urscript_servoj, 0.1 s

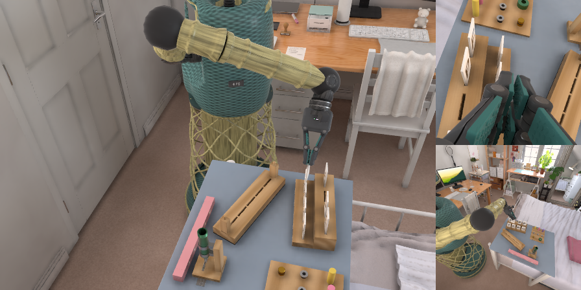R joints 123 4 67 104 83 85 122, 709 149 1030, 58 -28 -76, -44 -90 0, 3. Torso joints 565. Camera 1559 -167 1839, -76 4 -64, 10 99 -5
servoj([2.1509, 0.0759, 1.1717, 1.8177, 1.4525, 1.4819, 2.1344])
rq_move(248)
set_torso([0.565])

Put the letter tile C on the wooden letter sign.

servoj([2.1800, 0.1197, 1.1559, 1.9020, 1.5176, 1.5551, 2.2757])
rq_move(255)
